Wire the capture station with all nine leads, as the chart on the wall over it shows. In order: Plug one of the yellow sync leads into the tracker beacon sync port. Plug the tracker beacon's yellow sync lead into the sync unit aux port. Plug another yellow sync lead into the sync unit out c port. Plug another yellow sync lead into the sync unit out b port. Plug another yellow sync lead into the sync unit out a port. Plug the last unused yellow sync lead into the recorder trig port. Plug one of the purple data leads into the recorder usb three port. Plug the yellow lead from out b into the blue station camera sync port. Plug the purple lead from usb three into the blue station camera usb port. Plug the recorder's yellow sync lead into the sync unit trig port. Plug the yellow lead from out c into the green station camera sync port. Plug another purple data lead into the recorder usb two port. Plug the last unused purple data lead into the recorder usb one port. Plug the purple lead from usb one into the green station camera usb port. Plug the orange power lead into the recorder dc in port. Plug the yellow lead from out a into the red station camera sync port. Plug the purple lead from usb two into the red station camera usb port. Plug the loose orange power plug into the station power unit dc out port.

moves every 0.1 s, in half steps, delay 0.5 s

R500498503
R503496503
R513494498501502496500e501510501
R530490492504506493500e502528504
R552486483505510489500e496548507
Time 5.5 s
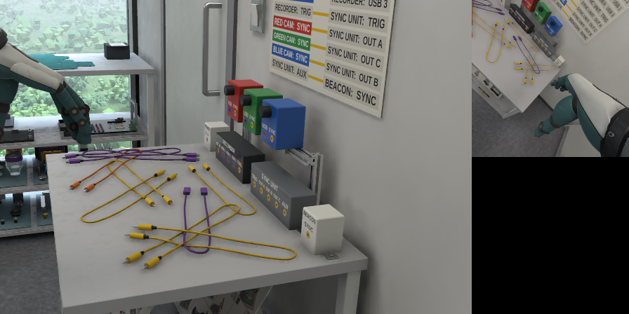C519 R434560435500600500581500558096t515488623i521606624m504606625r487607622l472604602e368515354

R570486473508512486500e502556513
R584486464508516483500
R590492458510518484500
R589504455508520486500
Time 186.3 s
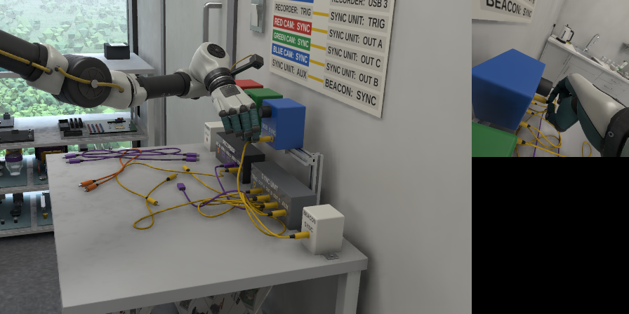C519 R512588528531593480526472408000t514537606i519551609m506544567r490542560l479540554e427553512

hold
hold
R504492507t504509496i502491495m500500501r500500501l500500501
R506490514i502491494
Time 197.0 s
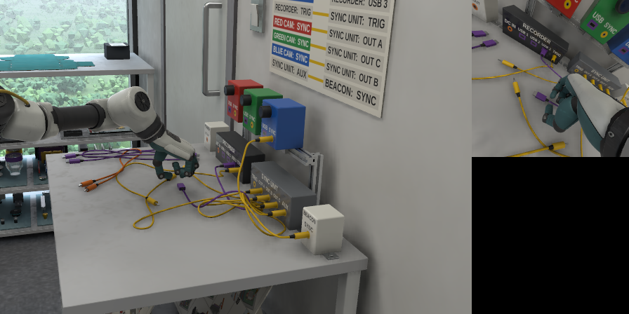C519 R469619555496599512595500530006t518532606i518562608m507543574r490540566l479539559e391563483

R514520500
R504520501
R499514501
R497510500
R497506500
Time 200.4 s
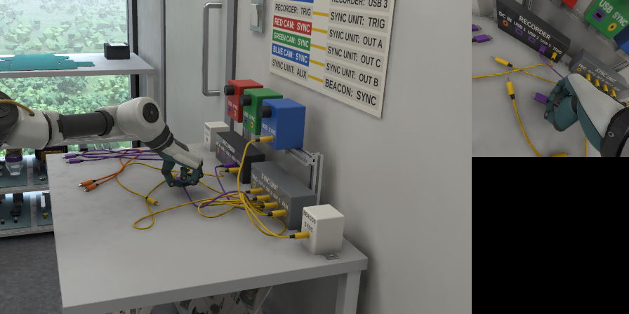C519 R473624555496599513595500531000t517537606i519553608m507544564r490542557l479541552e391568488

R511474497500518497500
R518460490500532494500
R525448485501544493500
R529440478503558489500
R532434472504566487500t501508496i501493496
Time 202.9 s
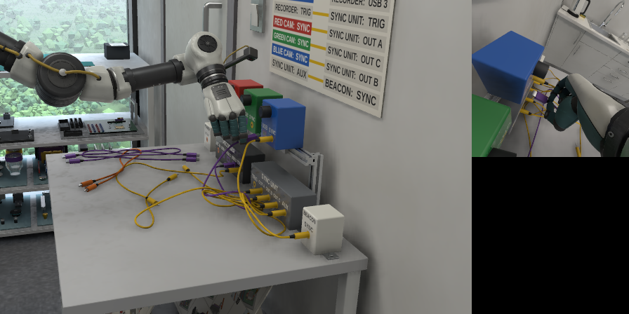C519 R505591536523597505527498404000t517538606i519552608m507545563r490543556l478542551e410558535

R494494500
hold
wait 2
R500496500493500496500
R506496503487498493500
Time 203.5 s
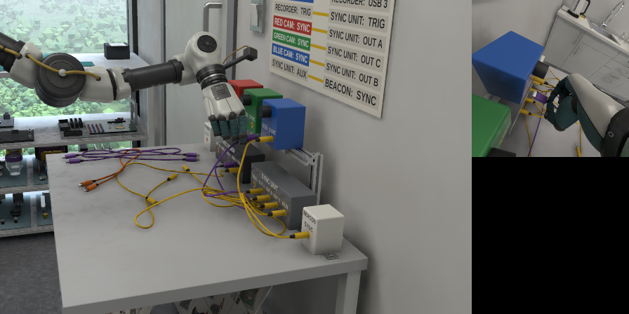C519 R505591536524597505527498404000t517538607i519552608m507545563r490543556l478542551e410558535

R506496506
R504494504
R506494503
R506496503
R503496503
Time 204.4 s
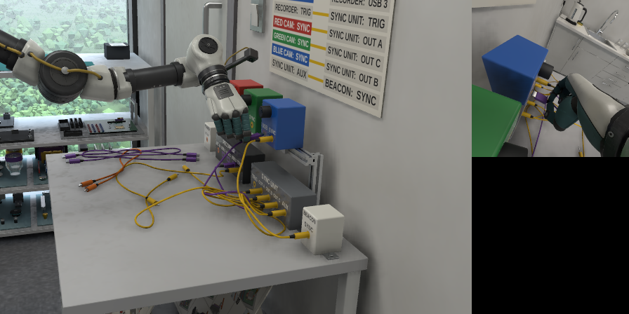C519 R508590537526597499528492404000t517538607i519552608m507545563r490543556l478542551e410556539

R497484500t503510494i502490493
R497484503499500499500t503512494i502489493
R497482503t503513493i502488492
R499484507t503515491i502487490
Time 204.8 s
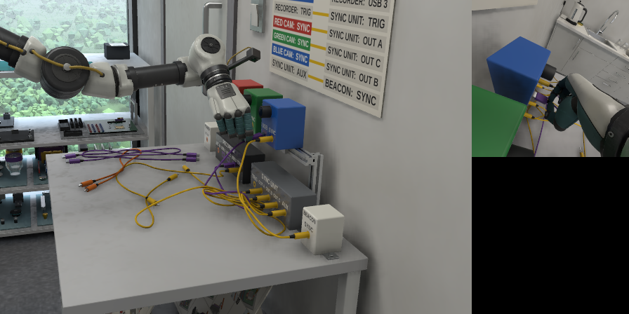C519 R509590537526597499528492404000t516538607i519552609m507545563r490543556l478542551e411555540

Ri502485490
Rt504515491
R500492503
hold
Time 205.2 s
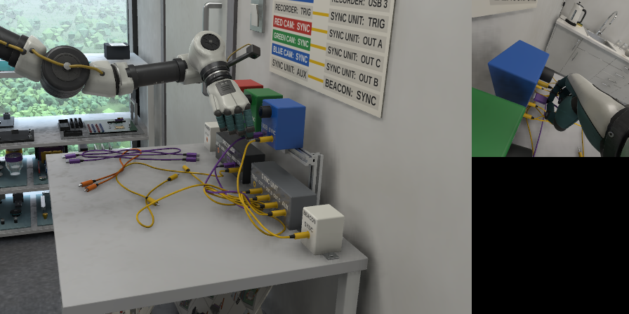C519 R508588538526597499528491404000t516538607i520553609m507545563r490543556l478542551e411555540

hold
R503492506t504518488i504483487
R507492507t506525481i506477479
R510492510t506526480i506476478
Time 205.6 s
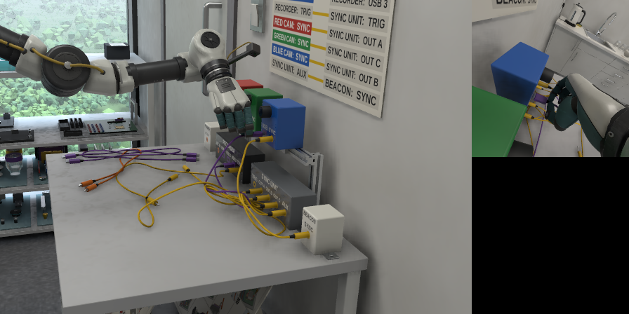C519 R508587538526597498528491404000t516538607i519553609m507545563r490543556l478542551e411554541

R512492511
R512490514
R512490517
R510488518
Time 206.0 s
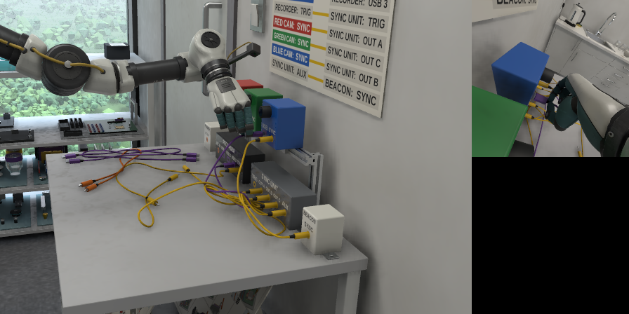C519 R509587538526597498528491404000t515538607i519553609m507545563r490543556l478542551e411554541

R513488518
R516488518
R519488521
R517488519t509525480i507474476
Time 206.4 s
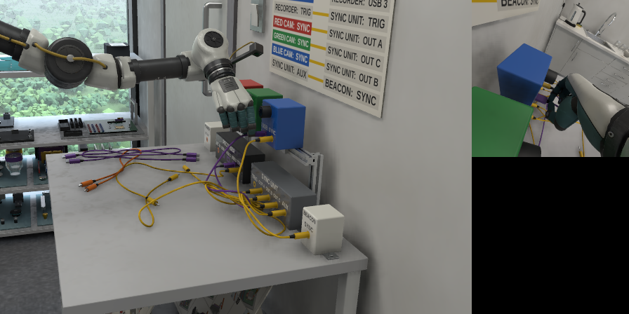C519 R510587539526597498527491404000t515539607i519553609m507545563r490543556l478542551e412551544

R516488518
R506492511
R499494504
R493496502
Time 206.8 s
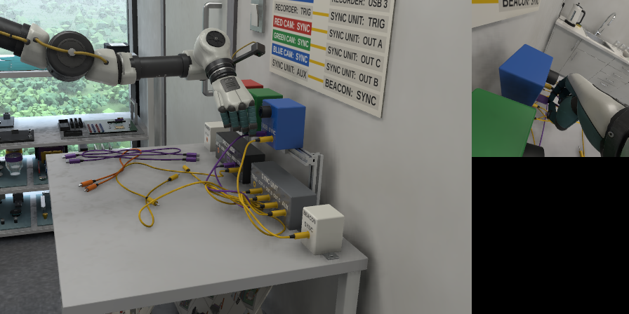C519 R511587539525597498527491404000t513540607i519554610m507545563r490543556l478542551e413548546

R490498502
R493496504
R497494506
hold
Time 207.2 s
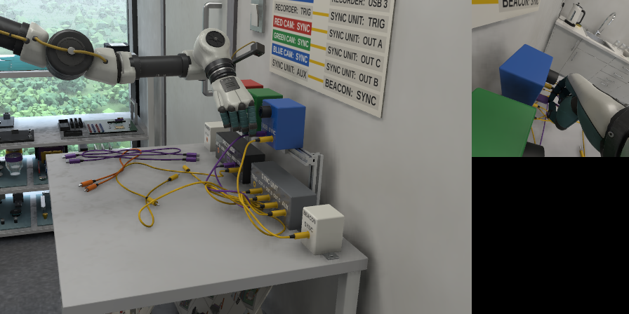C519 R510587539526596498527491404000t513541607i518555610m507545563r490543556l478542551e413549545

hold
Ri507474477
Rt506518486i505480483m500499503r500499502l500499501
Rt505504495i502494493m500498507r500497504l500499503
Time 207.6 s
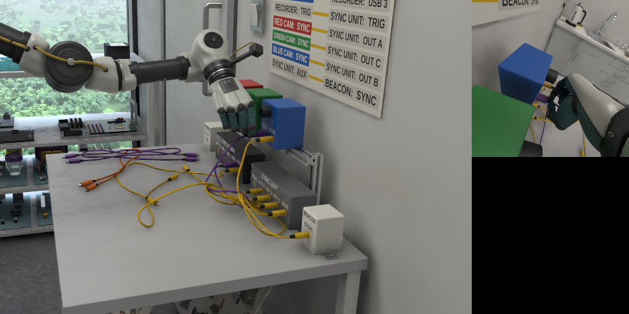C519 R510588539526596499528491404000t514541607i519554610m507545563r490543556l478542551e412552543

Rt504494500i500506498m499498509r500498508l501497506
Rt503492501i499507499m500500504r500499505l501498507
R497494503t502491502i498507500m500500505
Rt501495500i499505500m500500502r500500502
Rt500499499i500501500m500500502r500500502
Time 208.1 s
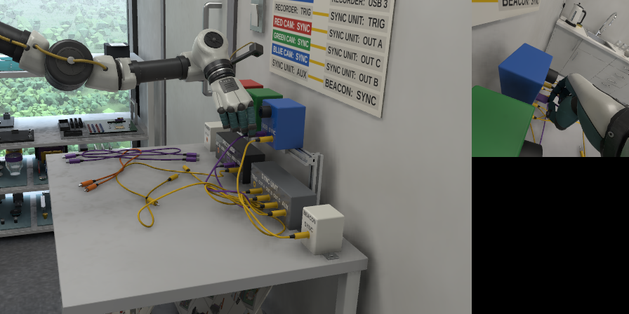C519 R510588539526596499528491404000t514541607i519554609m507545564r490542557l478541552e412552544

R494494497i500499500m500500501r500500502
R490490496r500500502
R484482496t500501500
R472472492
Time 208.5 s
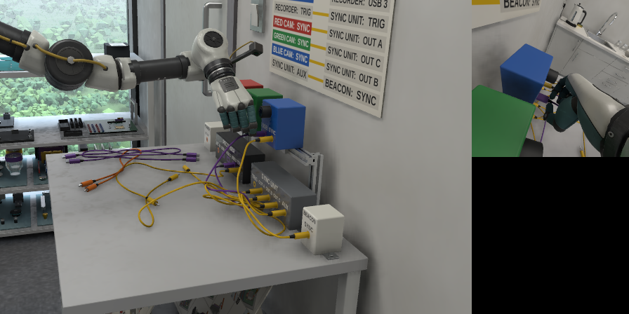C519 R510587540527596499528491404005t518532607i518562608m507543572r490541563l479539559e412552544

R459462488
R449460484
R449462484
R464476488
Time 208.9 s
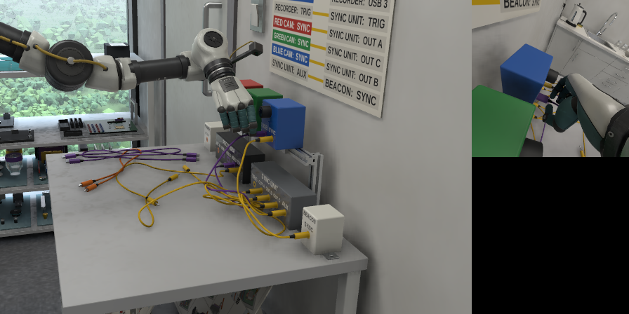C519 R510587540527596499528491404005t518532606i518562608m507543574r490540566l479539559e411553542

hold
R496496499
hold
hold
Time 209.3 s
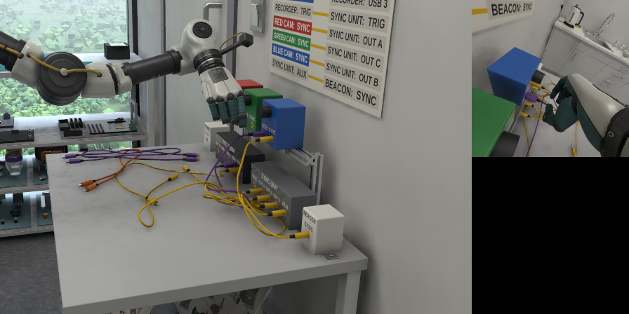C519 R502580538527596499528491404004t518533606i518562608m507543574r490540566l479539559e409560533

R483500512500496503500t500498500i500501500
R470508526500490503500
R451520542499482504500
R440532551500476506500
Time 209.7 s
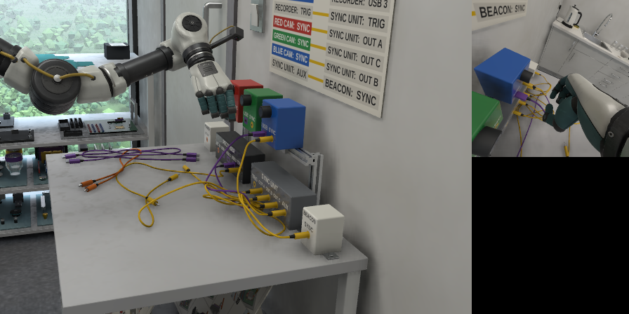C519 R499579537527596499528491404004t518533606i518562608m507543574r490540566l479539559e409561531

R427550563500468508500
R418564571500460508500
R414576573500454508500
R418580571500450508500
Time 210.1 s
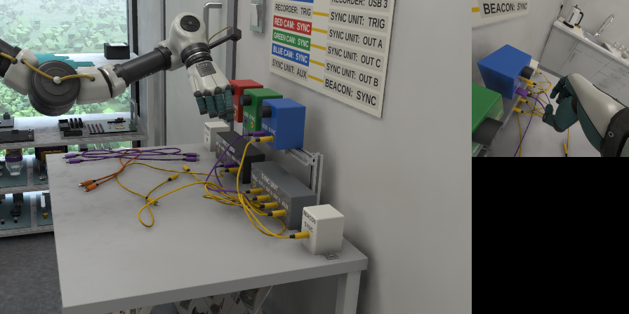C519 R496580540525597500532491406006t518531606i518562608m507543574r490540566l479539559e406564530

R422586567502450510500
R428590564502450510500
R438582554502456507500
R447570544502464504500
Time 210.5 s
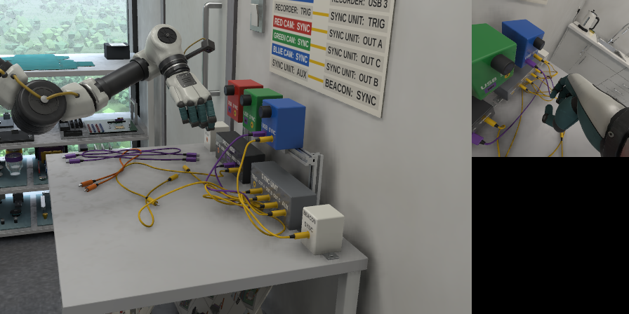C519 R481591553520598505554493416007t518531606i518563608m507543574r490540566l479539559e395576527

R463550531503474503500
R474534519501482501500
R485516510501490501500
hold
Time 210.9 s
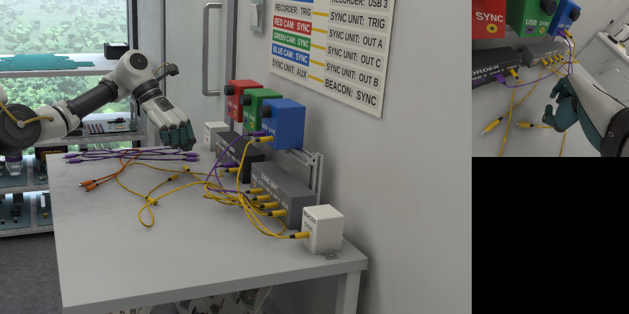C519 R468607565512599510576497435007t518531606i518563608m507543574r490540566l479539559e384584526

hold
hold
hold
hold
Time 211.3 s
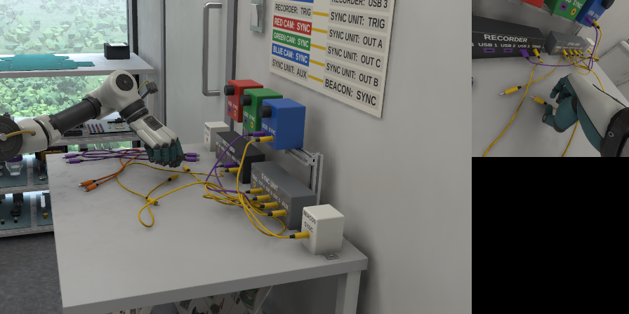C519 R460618572507599513588500452007t518531606i518563608m507543574r490540566l479539559e376589525

R500498500
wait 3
R503506494
R508516488
R512524484499502501500
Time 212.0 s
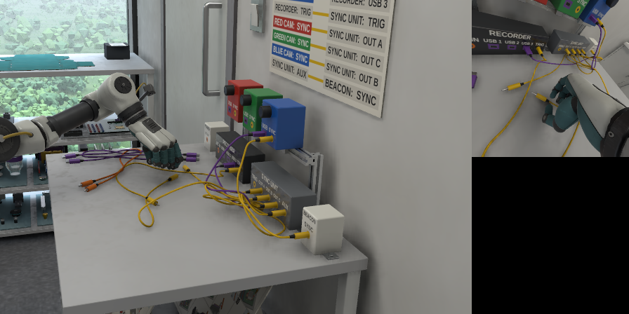C519 R459619573507599513589500453007t518531606i518563608m507543574r490540566l479539559e375590525

R511522486
R505522491
R500520497
R497514500
R497510500
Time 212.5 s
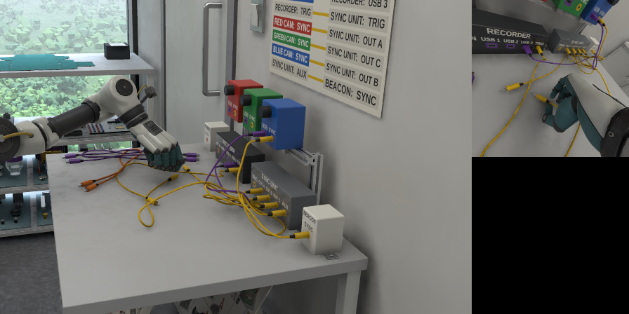C519 R461622571507599513588500453007t518531606i518563608m507543574r490540566l479539559e376589524

R497506500
R497504500
hold
hold
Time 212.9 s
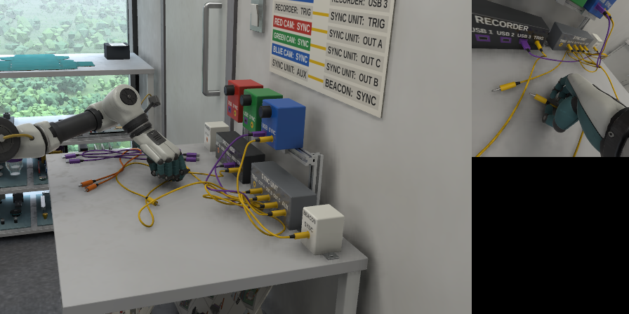C519 R462627570506599512588501453007t518531606i518563608m507543574r490540566l479539559e375589523

Rt500505500i500495500
hold
hold
Ri501496501
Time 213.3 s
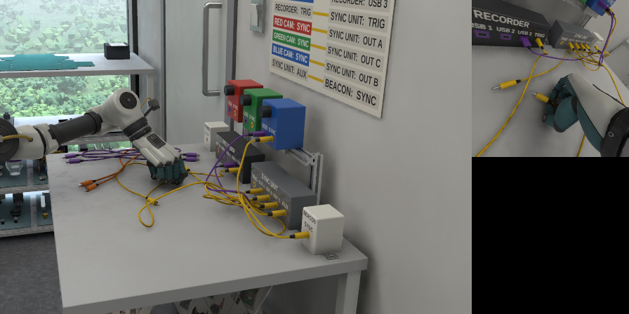C519 R462628569507599513588500453006t518531606i518563607m507543574r490540566l479539559e375589523

Ri501496501
Rt500496501i501496501
Rt500498500i499500500
Rt500503498i500498498m500500499r500500499
Rt501508496i501494496m500500497r500500497l500500498
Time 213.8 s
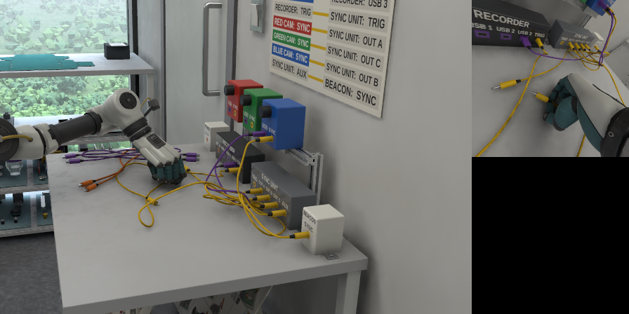C519 R462628570506599513588500453000t518536606i518558607m507543574r490540566l479539559e375589523

Rt501511495i502491495l501500497
Rm500500497r500500497
Rt501508497i501493497m500500497r500500497l501501497
R499496501t501509496i500492496m500500497r500500497
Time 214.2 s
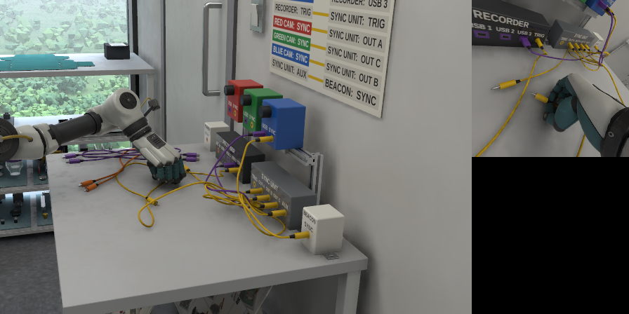C519 R462628569507599513588500453000t518534606i519554607m507543574r490540566l479539559e375589523

R499490501m500500497r500500497l500500498
R500486500i498492496m500500497r500500497l500500498
R500480500t501506498i496495498m500500497l500500498
R499478501t501503499i495498499m500500497r500501497l500501498
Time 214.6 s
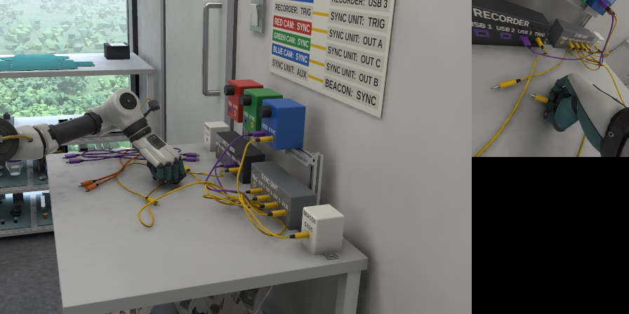C519 R462628569506599512588500453000t518538605i521553606m507543570r490540563l479539556e375589523

R499476501t501504499i496497498
R497480500i500495497m500501498l500501499
R497486500r499501499l500501499
hold
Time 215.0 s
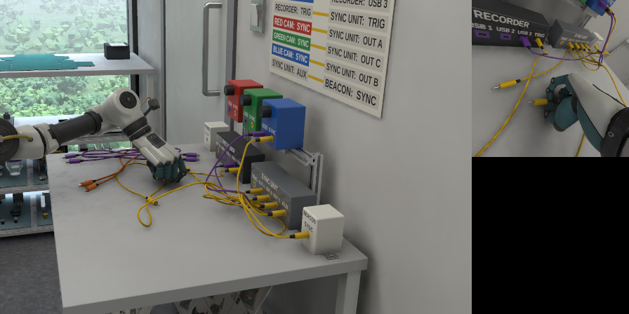C519 R462627569506599512588500453000t517538605i525551607m507543566r490540559l479540553e375589523

hold
Rm500501500r500502499l500501500
R499496499
R496490493499502499500
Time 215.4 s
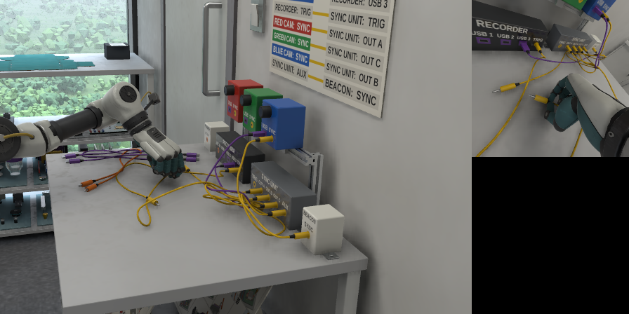C519 R462624570506599513588500453000t517538606i519553608m507544563r490541557l478541552e376589523

R491484483499506499500
R484482468500512500500
R481484457501516499500
R478490451501518499500
R478498454500516500500
R481504465500512500500
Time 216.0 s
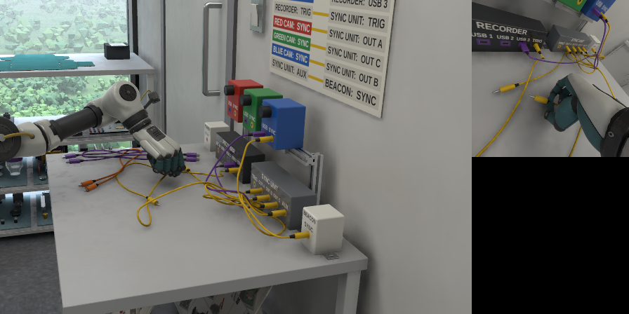C519 R462623569507599512588500452000t517538606i520553608m507545563r490543556l478542551e376589522

R487508476500508500500
R493516487
R497522497
R499524501
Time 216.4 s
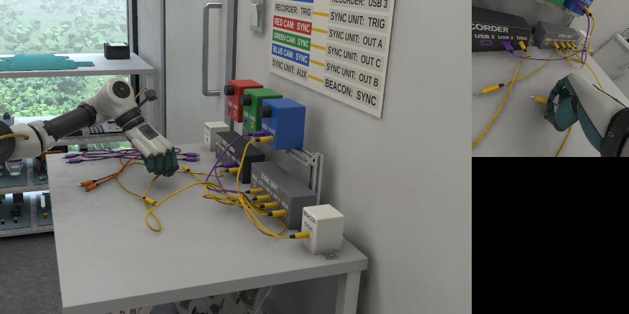C519 R458621560509599512582500443000t517538606i520553608m507545563r490543556l478542551e375588513

R499518501
R499510501
R497506500500502500500
hold
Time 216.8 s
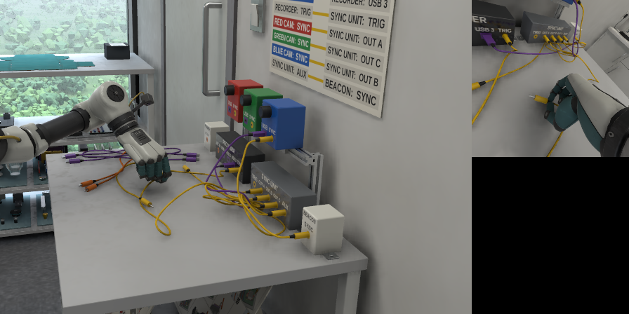C519 R456623556509599512579500439000t517538606i520553608m507545563r490543556l478542551e374588510

hold
hold
Rt501504498i500496497r500499501l500499501
Rt501500499i500502499m500499505r500498503l501498503
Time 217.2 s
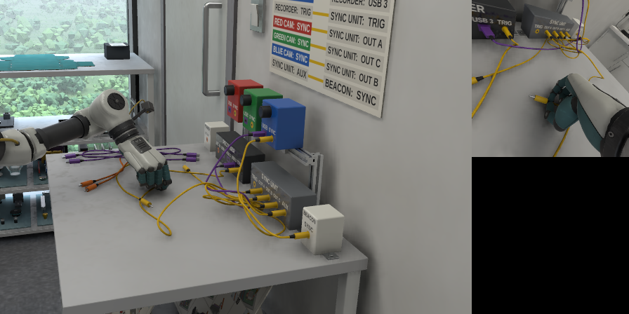C519 R456627556509599511579500439000t517538606i520553608m507545563r490543556l478542551e373589511

Rt501495501i499507500m500498508r500499505l501498506
Rt501494501i499509500m500499506r500499505l501498507
Rm499500506
Rm500500505r500500502
